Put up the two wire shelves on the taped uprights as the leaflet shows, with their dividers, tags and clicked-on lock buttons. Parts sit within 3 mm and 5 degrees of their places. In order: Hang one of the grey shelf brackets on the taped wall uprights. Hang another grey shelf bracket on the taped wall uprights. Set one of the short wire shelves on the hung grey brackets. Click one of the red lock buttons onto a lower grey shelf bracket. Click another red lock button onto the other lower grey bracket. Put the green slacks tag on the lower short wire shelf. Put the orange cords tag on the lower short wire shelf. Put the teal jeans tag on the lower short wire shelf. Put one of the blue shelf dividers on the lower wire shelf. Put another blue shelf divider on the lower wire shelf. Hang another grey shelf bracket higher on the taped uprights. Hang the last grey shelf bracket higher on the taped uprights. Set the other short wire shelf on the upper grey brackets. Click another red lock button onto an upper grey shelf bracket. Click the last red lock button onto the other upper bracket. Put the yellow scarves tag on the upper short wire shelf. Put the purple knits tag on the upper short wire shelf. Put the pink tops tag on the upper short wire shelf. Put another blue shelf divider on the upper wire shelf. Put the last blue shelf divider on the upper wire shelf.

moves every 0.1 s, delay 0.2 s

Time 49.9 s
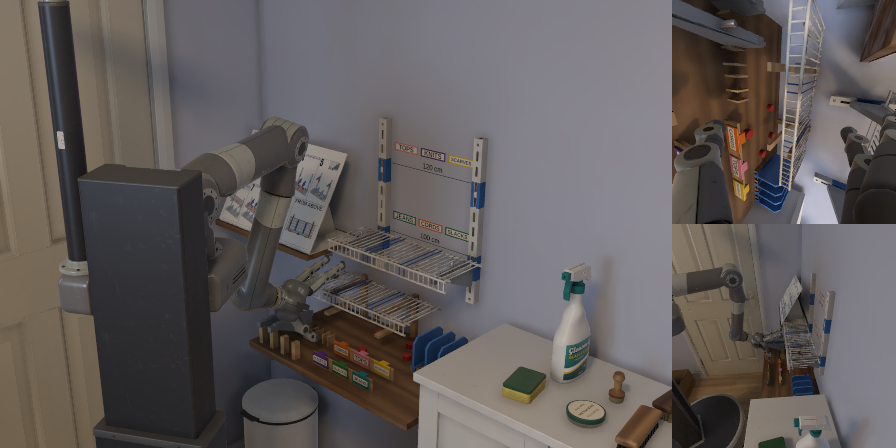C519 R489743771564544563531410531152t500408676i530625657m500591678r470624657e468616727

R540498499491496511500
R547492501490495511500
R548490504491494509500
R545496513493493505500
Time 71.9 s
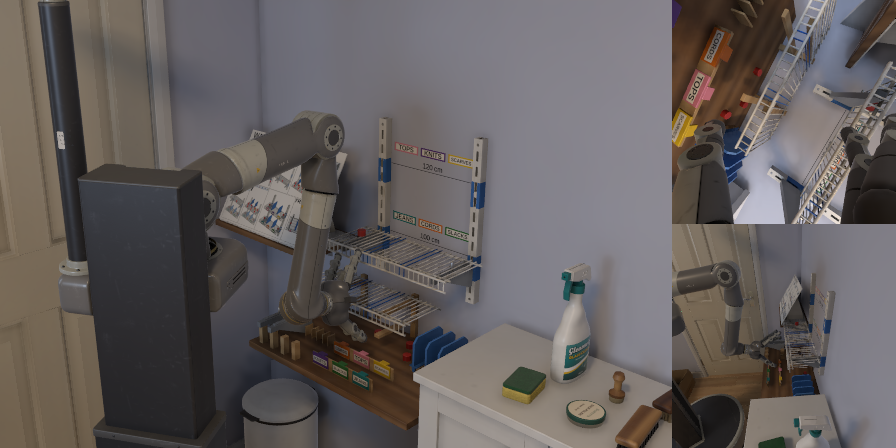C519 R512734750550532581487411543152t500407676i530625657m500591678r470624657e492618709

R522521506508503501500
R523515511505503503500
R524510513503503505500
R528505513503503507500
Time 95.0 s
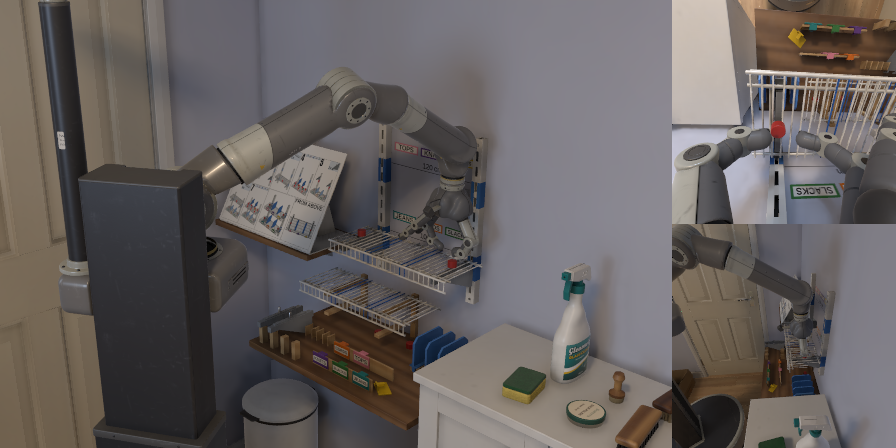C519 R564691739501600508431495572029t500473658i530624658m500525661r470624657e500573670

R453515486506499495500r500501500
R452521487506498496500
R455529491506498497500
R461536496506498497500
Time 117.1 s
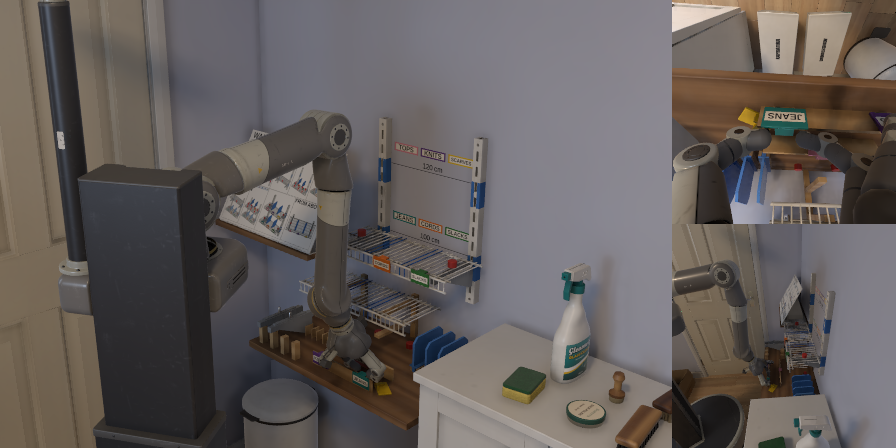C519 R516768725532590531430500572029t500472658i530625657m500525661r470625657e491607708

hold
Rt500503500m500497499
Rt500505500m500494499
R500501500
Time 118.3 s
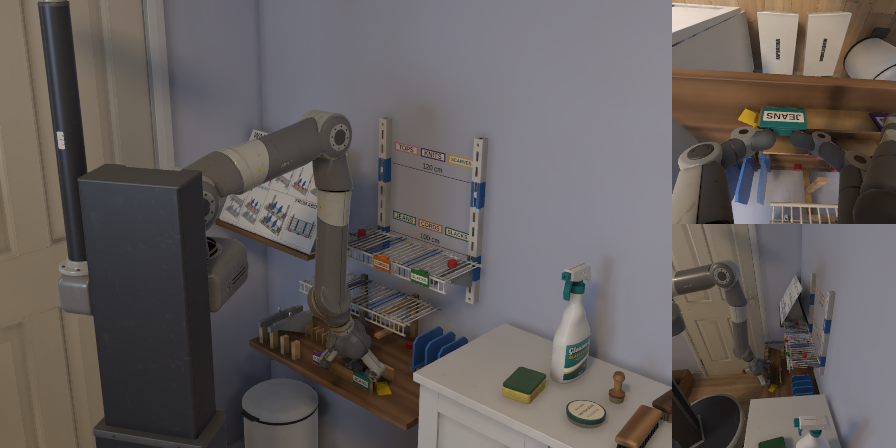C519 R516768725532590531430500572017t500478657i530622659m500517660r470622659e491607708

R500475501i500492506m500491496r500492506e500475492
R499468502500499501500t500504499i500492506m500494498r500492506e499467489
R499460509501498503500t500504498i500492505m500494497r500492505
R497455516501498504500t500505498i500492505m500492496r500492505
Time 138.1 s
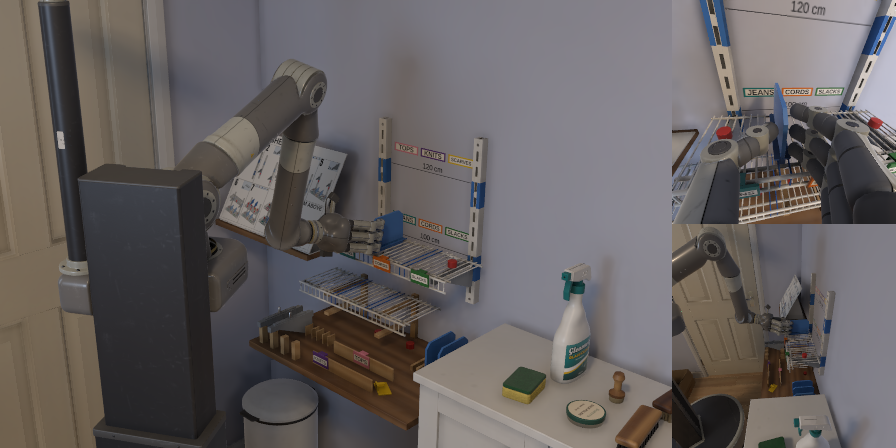C519 R522689771582520553555499416015t500480676i530518678m500518679r470518678e478581708

hold
R495499495
R489498488
R482498481e499497499
R478501475e499499500
R482510471499500501500e500506503
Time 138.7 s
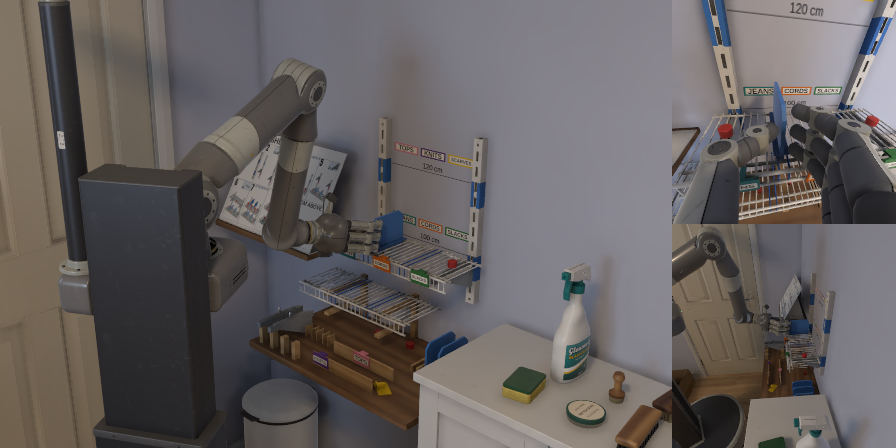C519 R519688768582520553555499416015t500480676i530518678m500518679r470518678e477579708

R488520471e506515505
R498530471499501501500e513527506
R508539472499501501500
R514542474499501501500
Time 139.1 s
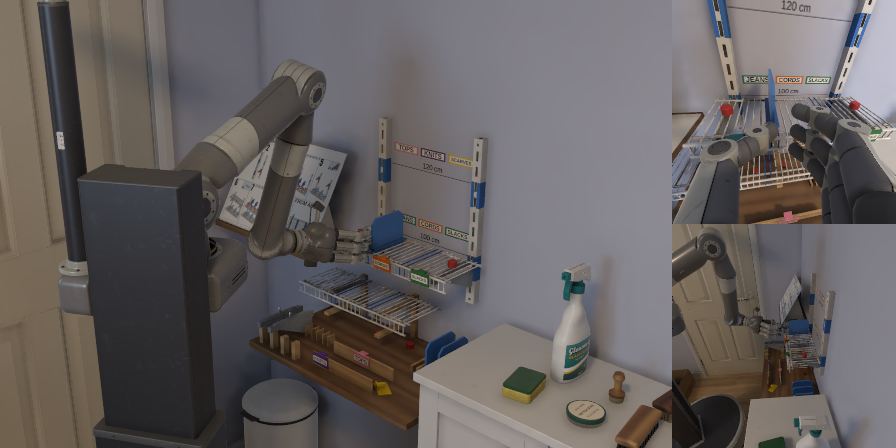C519 R511694756582522553555499416015t500480676i530518678m500518679r470518678e480586709

R517543476
R520543478500501500500
R522542480500501500500
R523542481
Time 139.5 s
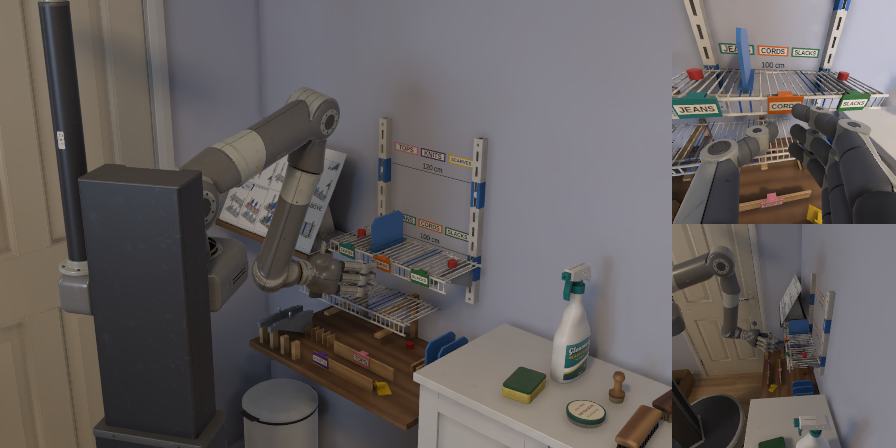C519 R518713744582523552554498416015t500480676i530518678m500518679r470518678e488604711

R524542480500501501500
R524542480500502500500
R523541481
R523541481500501500500
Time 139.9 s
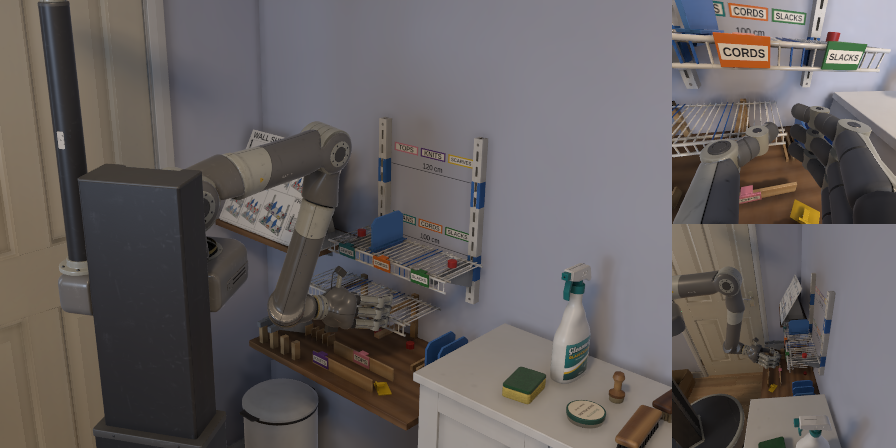C519 R530734734584522550552498414015t500480676i530518678m500518679r470518678e493622708

R523541481
R523539483501501500500
R522535488
R520527495
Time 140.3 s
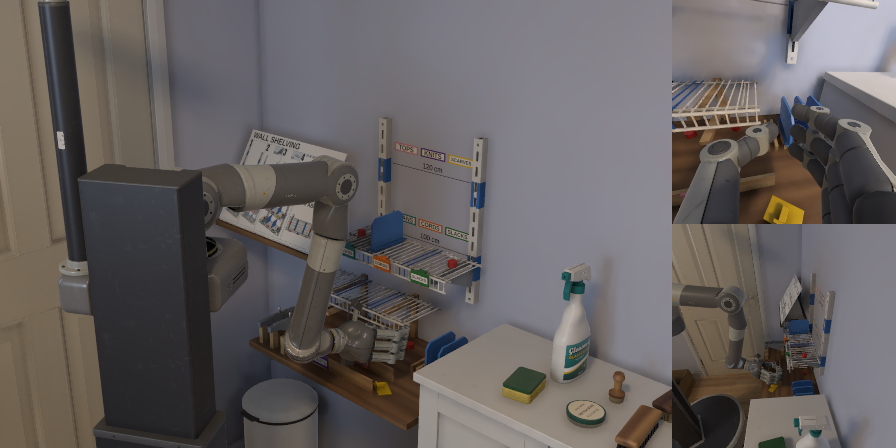C519 R540752726584521549551499414015t500480676i530518678m500518679r470518678e496640703

R518518502
R515511508500501501500
R511507510
R506503507
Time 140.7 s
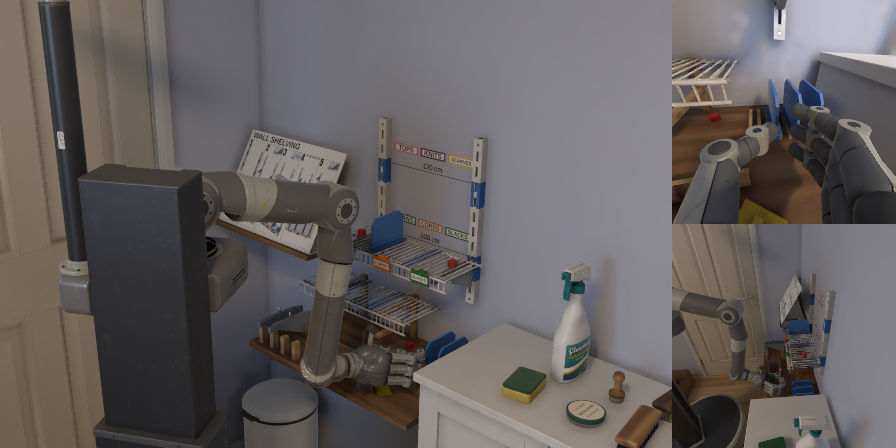C519 R547760726585520549551499414015t500480676i530518678m500518679r470518678e495648701

hold
hold
hold
R503499505
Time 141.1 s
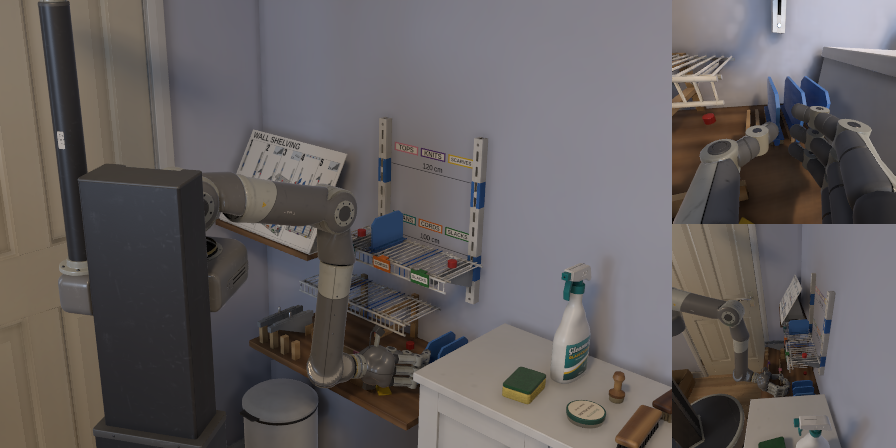C519 R550762728585521549550500413015t500480676i530518678m500518679r470518678e494649702

R507499510500499499500
R510500512
R511501511500500500500
R510499511
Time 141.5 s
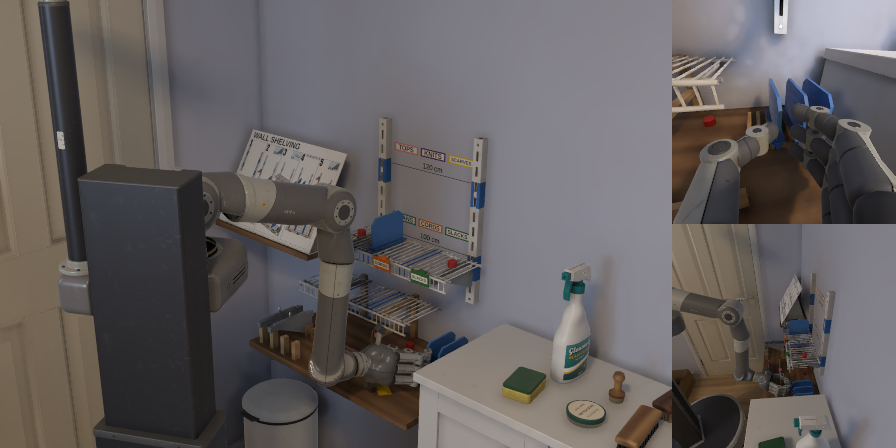C519 R552762732584520549551499414015t500480676i530518678m500518679r470518678e494649703

R508499509
R505500505
R502500502
hold
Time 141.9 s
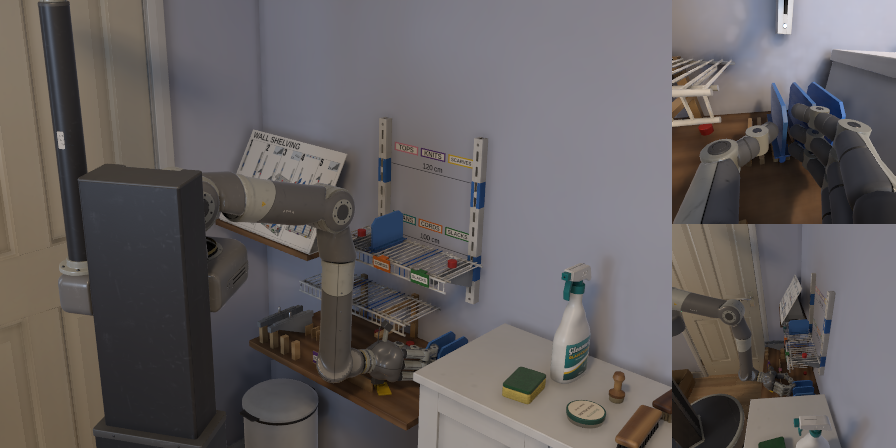C519 R556761735585520549551499414015t500480676i530518678m500518679r470518678e493649703

hold
Rt500505500i500496500m500494499r500496500
Rr500495500
Rt500505500i500496500m500494500r500495500
Rt500505500i500495500m500495500r500495500
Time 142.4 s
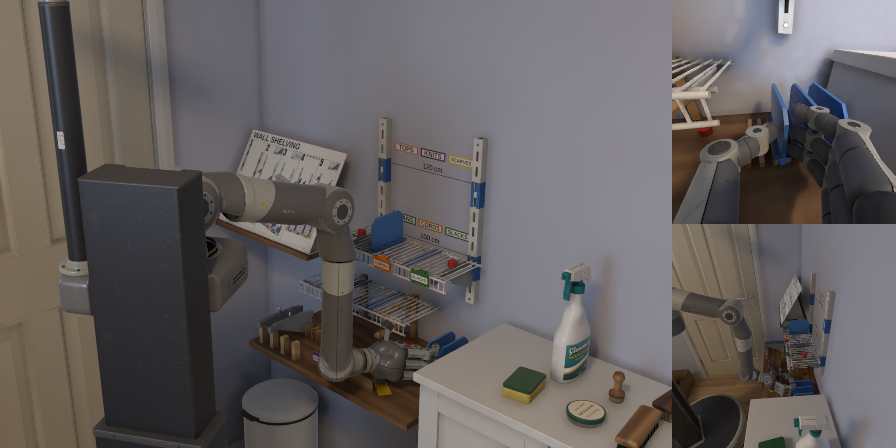C519 R556762735585520549551499414011t500482676i530516678m500516678r470516678e493649704

Rt500503500m500495500r500495500
Rt500500499i500495501m500499500r500499500
Rt500500499i500495500
Rt500507497i500498499m500496498r500496498
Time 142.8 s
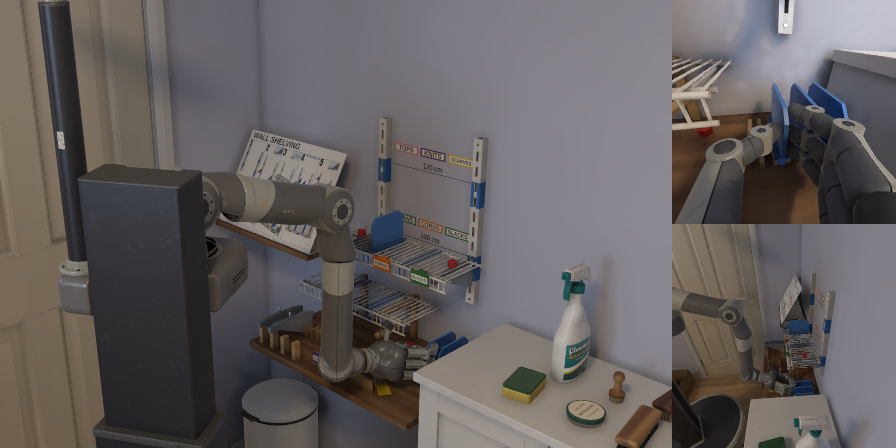C519 R556761735585520549551499414004t500485677i530511678m500511679r470512679e493649704

Rt500518492i500494496m500491496r500490496
Rt500527487i500490494m500486494r500485494
R499499499t500528485i500487493m500484493r500484493
R495498495
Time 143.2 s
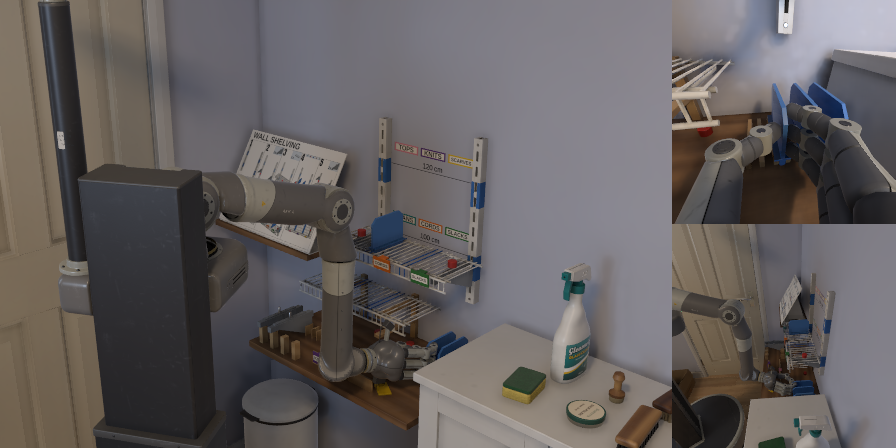C519 R556762735585520549551499414000t500487675i530510678m500510678r470511678e493649704

R490495490e501495501
R485490485i500487494
R481485482
R477477481499501501500
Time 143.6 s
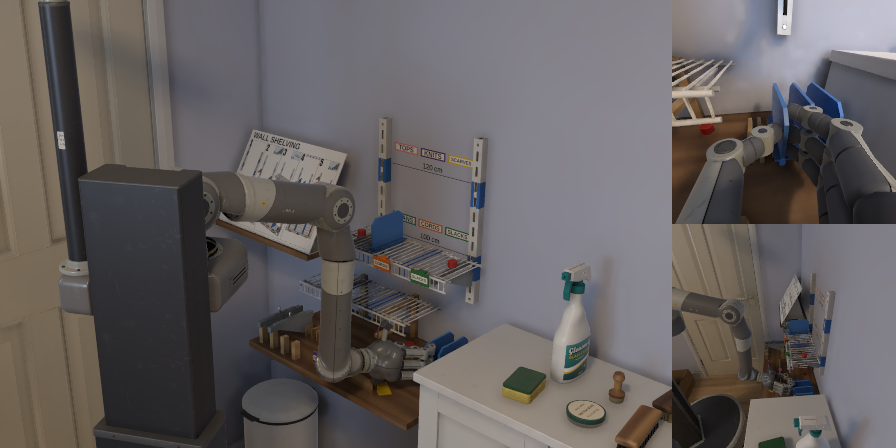C519 R553760732584521549551499414000t500487675i530510677m500510678r470511678e494646704

R474469482498503502500
R471461486496504502500
R470458489495504502500e499455506
R469456490495505502500
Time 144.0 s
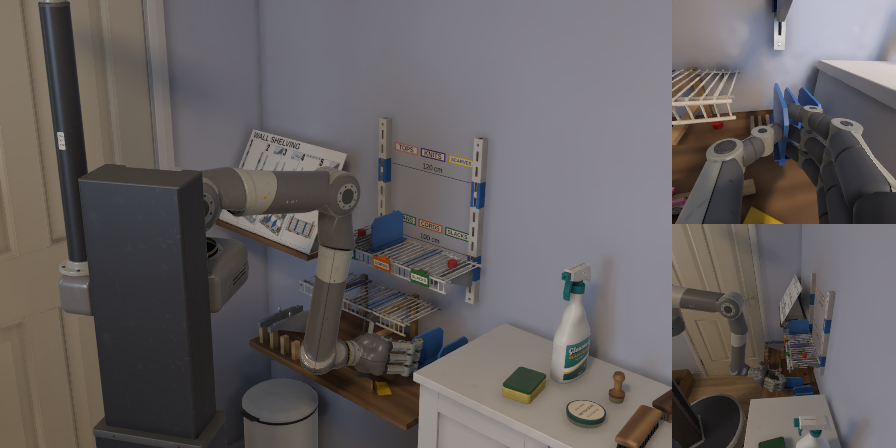C519 R542749725585525546548499412000t500487675i530510677m500510678r470511678e497632704

R468456491496505501500
R468457491496505501500
R469457491497506500500
R470456492498506498500
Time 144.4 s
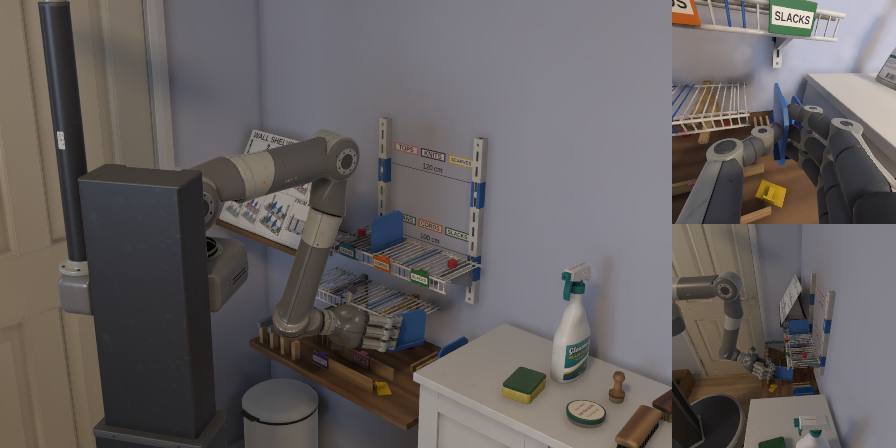C519 R526728719587532537542493409000t500487675i530510677m500510678r470511678e494612706

R473454495499506496500
R479452502500505494500
R485450508502504492500e475466509
R490450512503504491500e475467506
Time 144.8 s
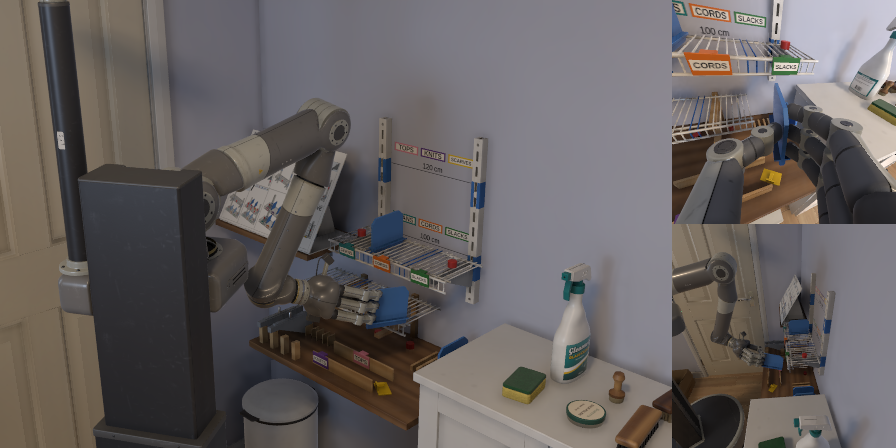C519 R516710717590530530535490407000t500487675i530510677m500510678r470511678e487596708

R495452514504503491500e476468504
R504457517505500492500e484471497
R513466519505497494500e496476488
R526477522504492497500
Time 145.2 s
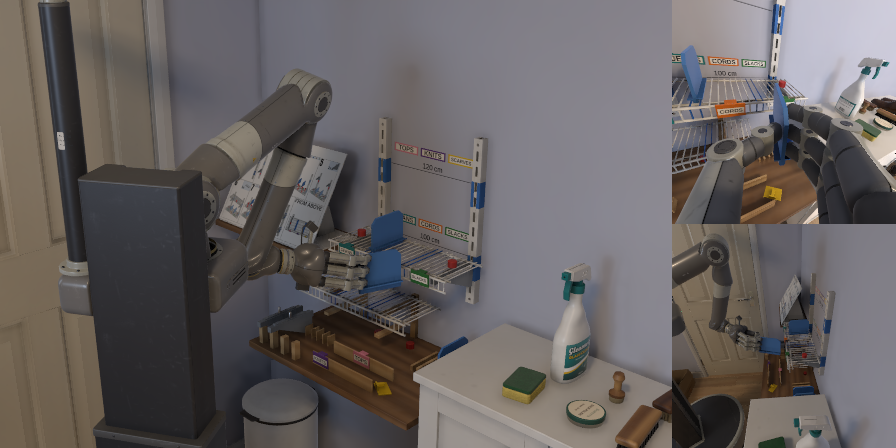C519 R512689722594519528530490405000t500487675i530510677m500510678r470511678e478581708

R536486526504488500500
R541492527503487503500e507479476
R541496527501487505500e499478481
R535500526500489505500e502486485
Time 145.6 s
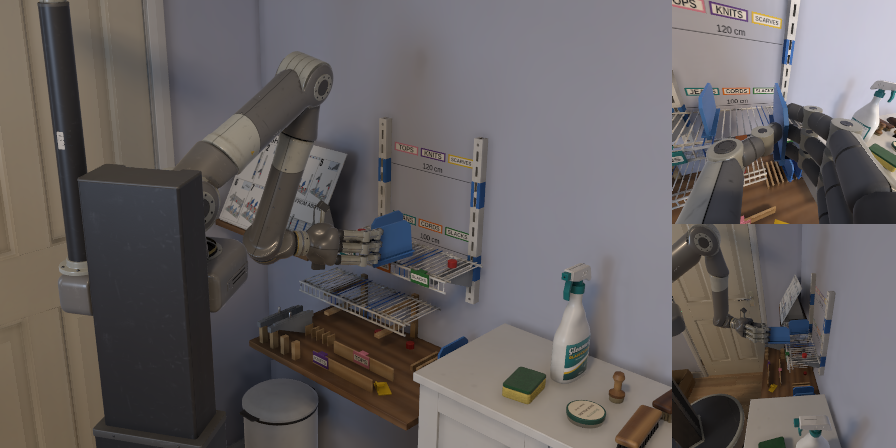C519 R525680732591514540541495409000t500487675i530510677m500510678r470511678e482572698

R531504523500492504500e505496490
R525506520500495503500
R517506515
R508503509
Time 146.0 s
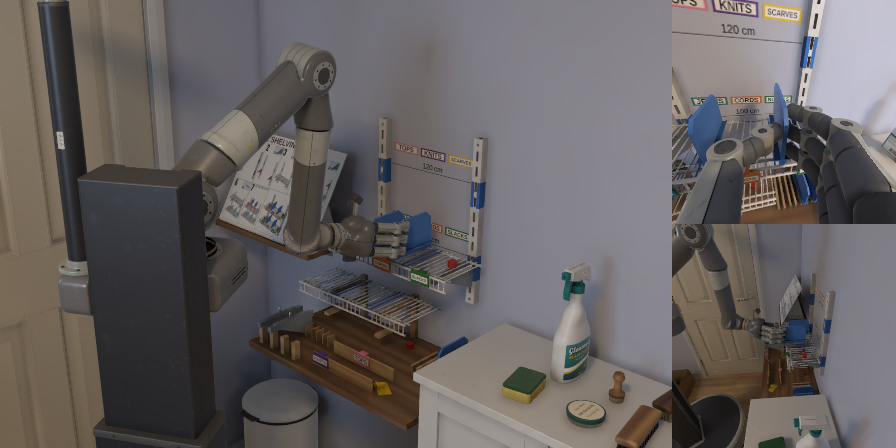C519 R541681744583519553554499416000t500487675i530510677m500510678r470511678e484570694

hold
hold
hold
R502504502499499500500
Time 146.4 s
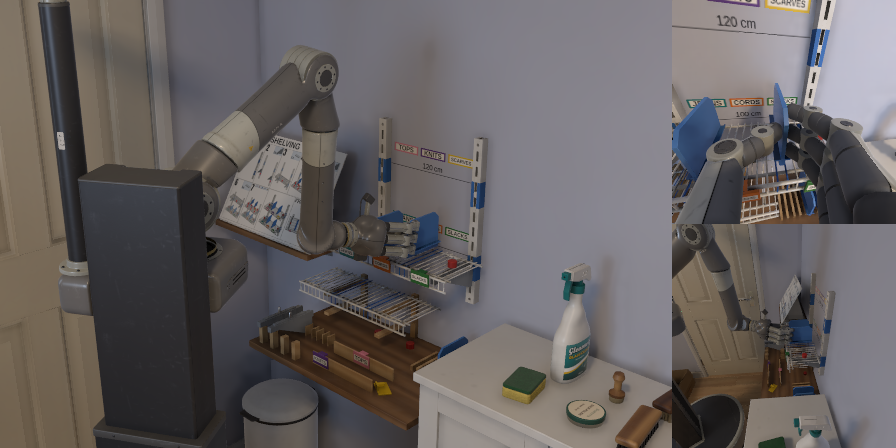C519 R543682747583520553554499416000t500487675i530510677m500510678r470511678e484570694

R504509505
R503511504
R501512502
R500511500
